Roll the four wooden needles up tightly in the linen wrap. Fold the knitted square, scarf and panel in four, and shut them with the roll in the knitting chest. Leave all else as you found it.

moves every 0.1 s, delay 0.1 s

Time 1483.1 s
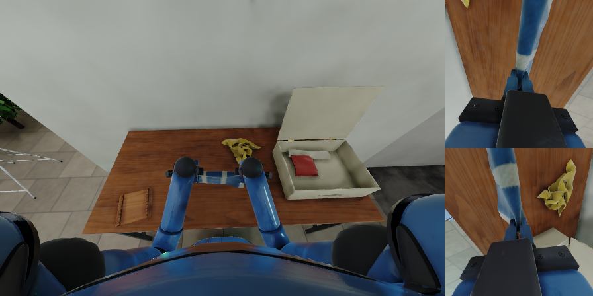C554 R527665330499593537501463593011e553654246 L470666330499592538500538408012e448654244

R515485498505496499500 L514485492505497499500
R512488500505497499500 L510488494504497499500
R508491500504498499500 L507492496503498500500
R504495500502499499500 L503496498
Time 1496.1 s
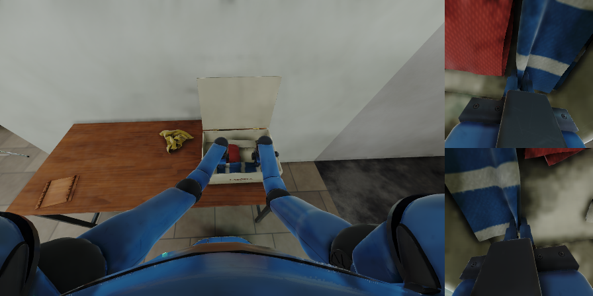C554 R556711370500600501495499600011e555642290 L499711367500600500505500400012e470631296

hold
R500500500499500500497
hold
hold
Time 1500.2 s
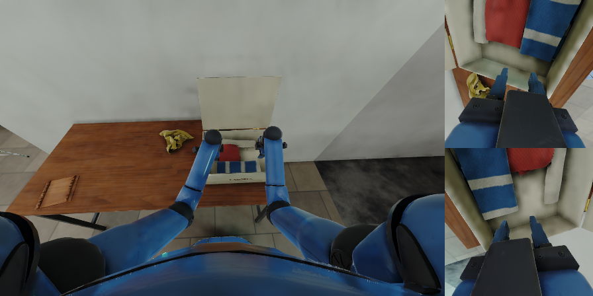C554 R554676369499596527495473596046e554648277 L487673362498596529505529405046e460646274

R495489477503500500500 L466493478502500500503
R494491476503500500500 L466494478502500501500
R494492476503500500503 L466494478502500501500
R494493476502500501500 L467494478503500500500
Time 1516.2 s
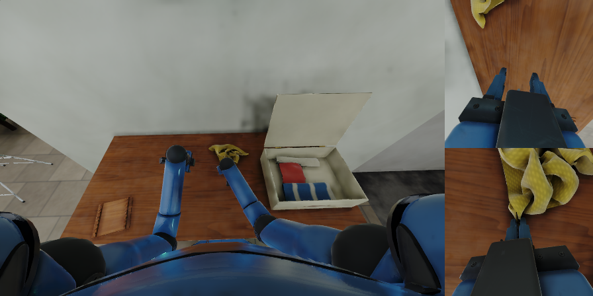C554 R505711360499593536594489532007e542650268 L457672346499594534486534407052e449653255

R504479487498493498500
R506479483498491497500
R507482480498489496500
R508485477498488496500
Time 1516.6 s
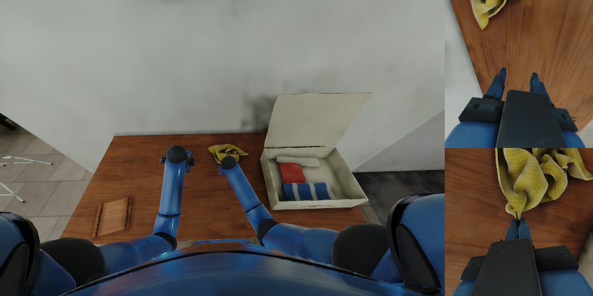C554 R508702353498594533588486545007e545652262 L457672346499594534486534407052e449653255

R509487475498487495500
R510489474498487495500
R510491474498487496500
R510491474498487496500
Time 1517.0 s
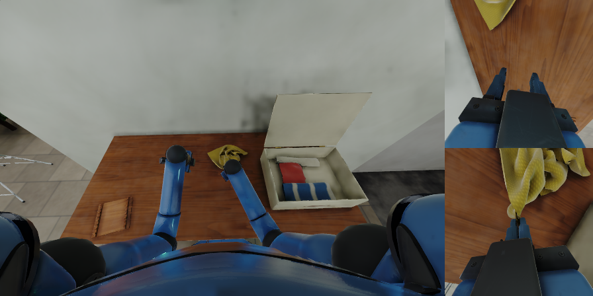C554 R512697342498595531576482562007e549654254 L457672346499594534486534407052e449653255

R509491474498487495500
R509492473498487495500
R509494473498487496500
R509496472498488497500
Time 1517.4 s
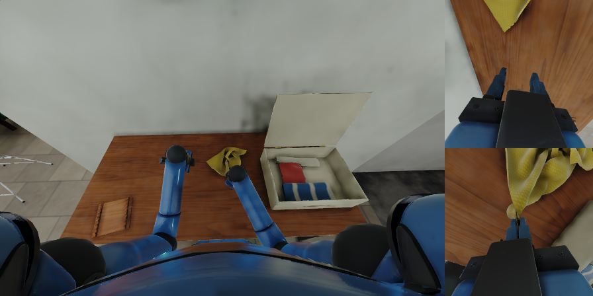C554 R516694330499596528561479576007e554654245 L457672346499594534486534407052e449653255

R509498472498488497500
R510499472498489497500
R509499473498489497500
R509499472498489497500
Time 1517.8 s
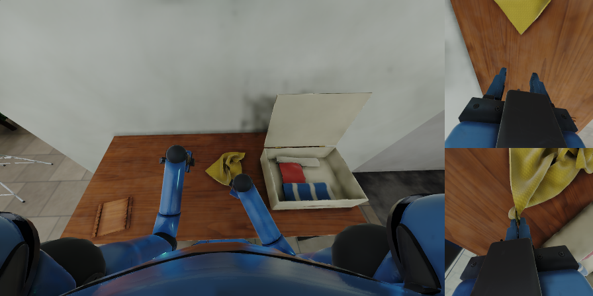C554 R520693318498597525546479586007e559654235 L457672346499594534486534407052e448653255

R509500472498489497500
R509500472498489497500
R508500474499490497500
R507500477499491498500
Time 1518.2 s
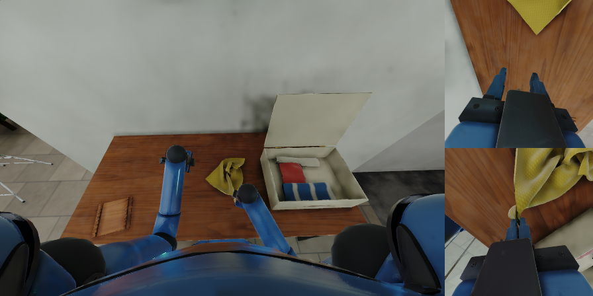C554 R524693306499597523530479593007e565652226 L457672346499594534486534407052e449653255

R505500483498493498500
R504500488499495499500
R502500493
R501500498500499500500
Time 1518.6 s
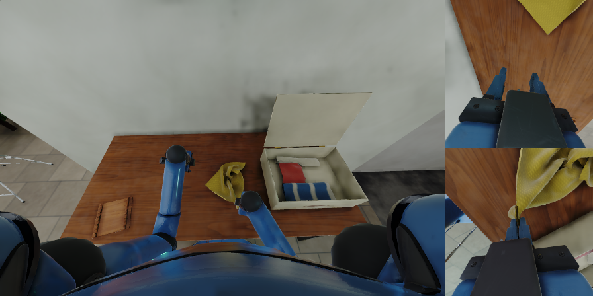C554 R526693300499598521523480595007e568650221 L457672346499594534486534407052e449653255

hold
hold
hold
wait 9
L504505498498502501500
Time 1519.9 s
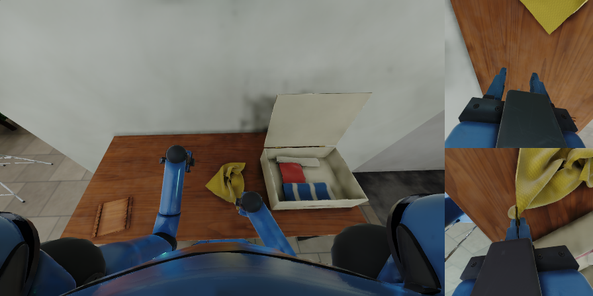C554 R526693300499598521522480595007e568650221 L457672346499594534486534407052e449653255

L509511497497505501500
L515517495495508502500
L520522493493510502500
L523526492492512502500
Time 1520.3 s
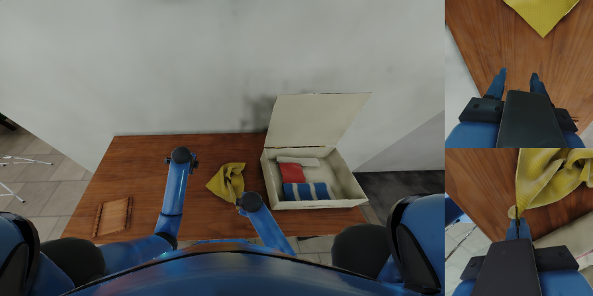C554 R526693300499598521522480595007e568650221 L463679344500596527475526407052e450653256

L524528491492513503500
L525529491492513503500
L524529491491513502500
L522531491491513501500
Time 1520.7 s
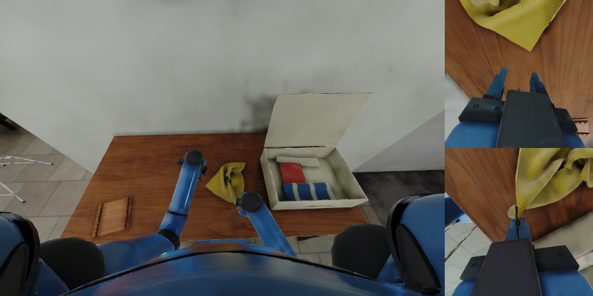C554 R526693300499598521522480595007e568650221 L472690341500599516458515410052e451653257

L520532492492512501500
L517531494493510501500
L513528496494509500500
L509522497495507500500
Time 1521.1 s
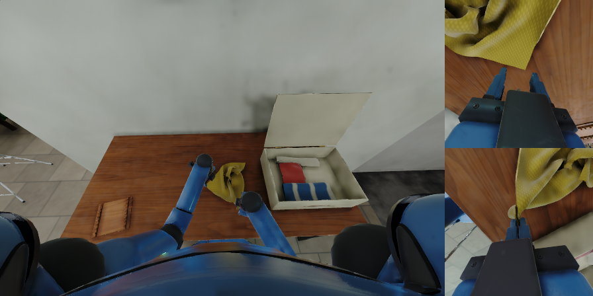C554 R526693300499598521522480595007e568650221 L480704338499600504443503418052e454652260

L506515497497504500500
L503508498
L501502499500501499500
hold
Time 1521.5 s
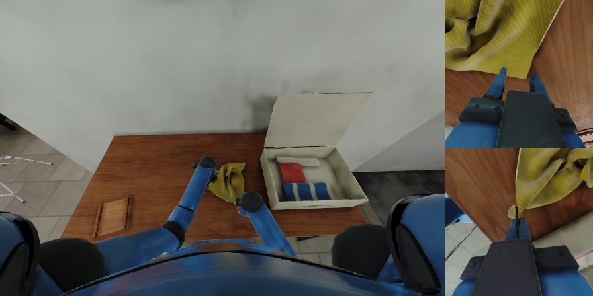C554 R526693300499598521522480595007e568650221 L483710337500600500439500421052e455651262

L499499500500500500500
L500501500
L500508500
L500514500
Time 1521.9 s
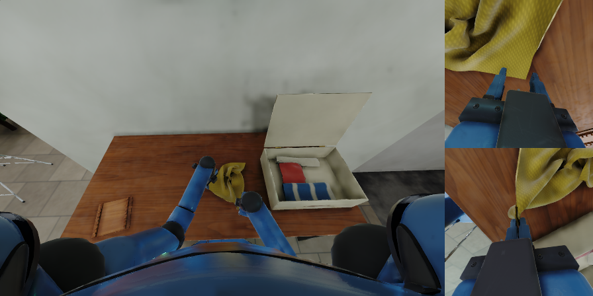C554 R526693300499598521522480595007e568650221 L483712337500600500439500421052e455651262

L500513500
L500508500
L500505500
L500504500
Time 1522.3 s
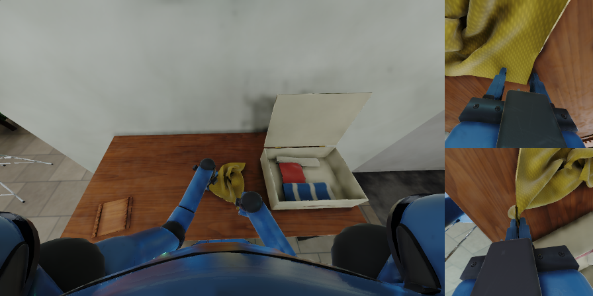C554 R526693300499598521522480595007e568650221 L483716337500600500439500421052e455651262

hold
L500501500
hold
L500500500
hold
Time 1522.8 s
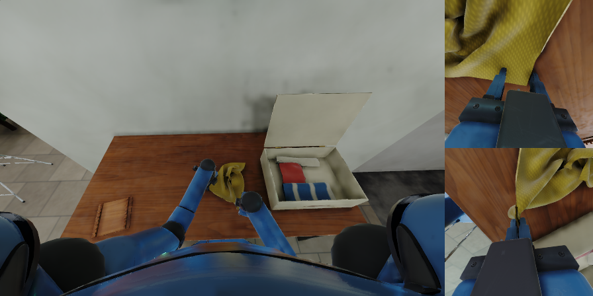C554 R526693300499598521522480595007e568650221 L483717337500600500439500421052e455651262

hold
L500501500
L500502500
L500503500
L500504500
hold
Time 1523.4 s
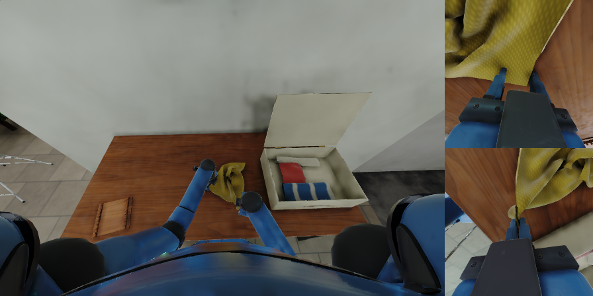C554 R526693300499598521522480595007e568650221 L483717337500600500439500421052e455651263

hold
L500504500499500500494
hold
hold
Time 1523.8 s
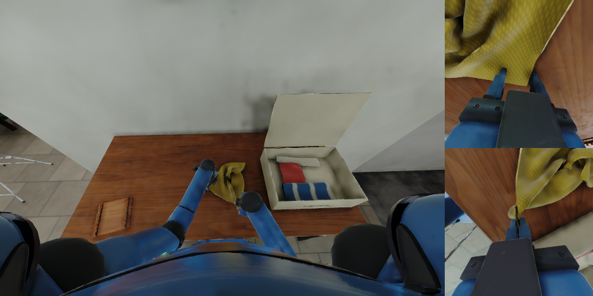C554 R526693301499598521522480595007e568650222 L483717338500600500439500421052e455651263

hold
hold
hold
L499503499500500501495
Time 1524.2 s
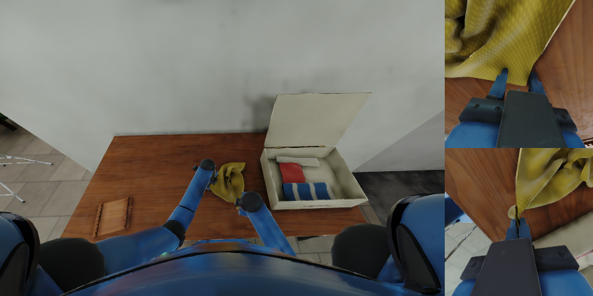C554 R526693301499598521522480595007e568650221 L483717338501600500439501421046e455651263

L499504499
hold
L499504498
L499504498499500500495
hold
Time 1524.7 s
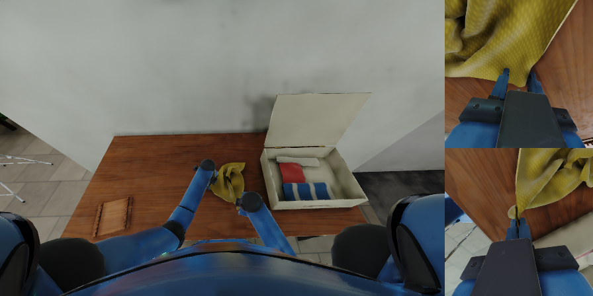C554 R526693301499598521522480595007e568650221 L483717338500600501439501421037e455651263

hold
L499505498
L499505498499500501495
hold
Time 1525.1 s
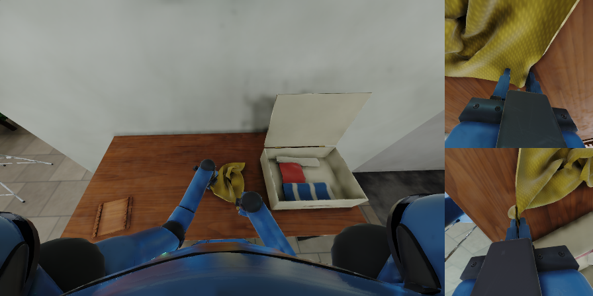C554 R526693301499598521522480595007e568650222 L483717338500600501439501421032e455651263

L499504498
hold
L499505498499500500494
hold
hold
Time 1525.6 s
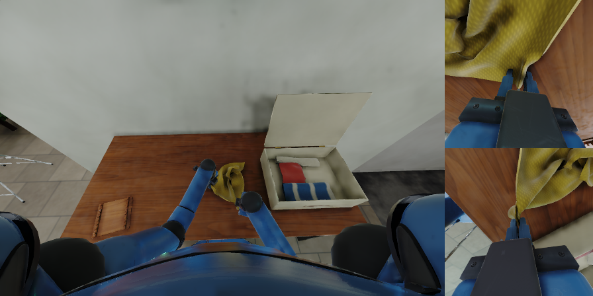C554 R526693300499598521522480595007e568650221 L483717338500600501439501421026e455651263

L498504498
L498504498499500501495
hold
hold
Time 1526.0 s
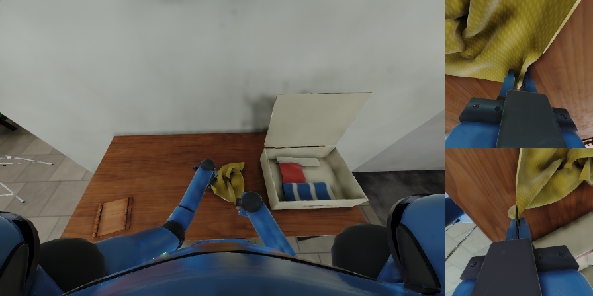C554 R526693300499598521522480595007e568650221 L483717338500600501439501421022e455651263

L499505498
L499505498499500500494
hold
hold
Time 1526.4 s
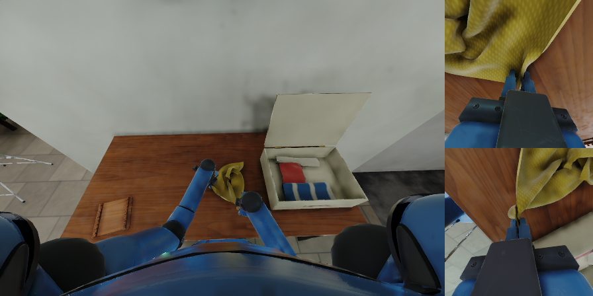C554 R526693301499598521522480595007e568650221 L483717338501600501439501421017e455651263

L499504498
L499504498499500501494
L499505498
hold
hold
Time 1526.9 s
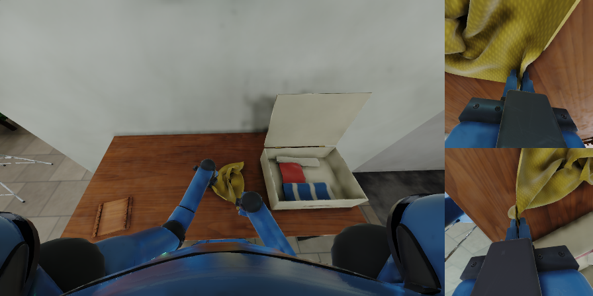C554 R526693301499598521522480595007e568650222 L483717338500600501439501421013e455651263

L499504499499500500493
L499505498499500500493
L499505499
hold
hold
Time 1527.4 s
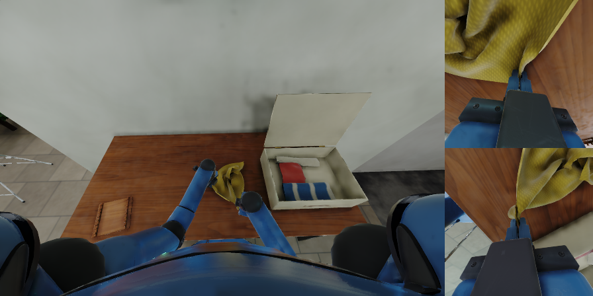C554 R526693301499598521522480595007e568650222 L483717338500600500439501421007e455651263

hold
L499504499
hold
hold
L499505499
hold
hold
L499504499
hold
L499505499
hold
hold
hold
L499504499
hold
L499505499
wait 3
L499504499
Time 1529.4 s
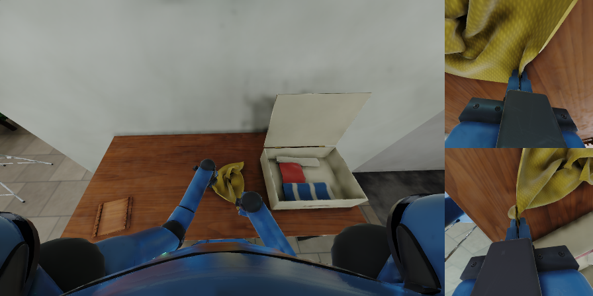C554 R526693301499598521522480595007e568650222 L483717338500600500439500421007e455651263

hold
L499505499
hold
hold
L499504499
hold
L499505499
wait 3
L499504499
hold
hold
L499505499
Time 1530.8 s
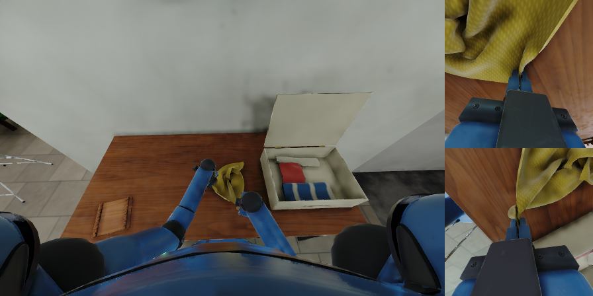C554 R526693301499598521522480595007e568650222 L483717338500600500439500421007e455651263

hold
L499504499
hold
hold
L499505499
hold
L499504499
hold
hold
L499505499
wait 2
L499504499
hold
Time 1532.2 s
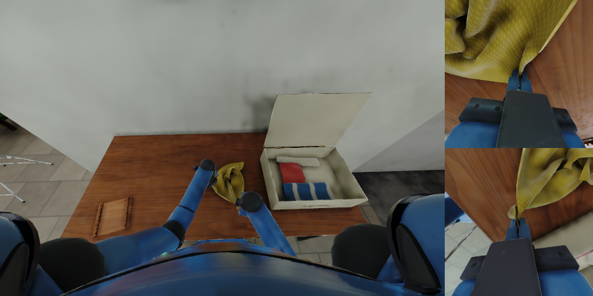C554 R526693301499598521522480595007e568650222 L483717338500600500439501421007e455651263

hold
hold
L499505499
hold
L499504499
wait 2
R499496503 L498499499500499500500
R499492507502499499500 L497494499501498500500
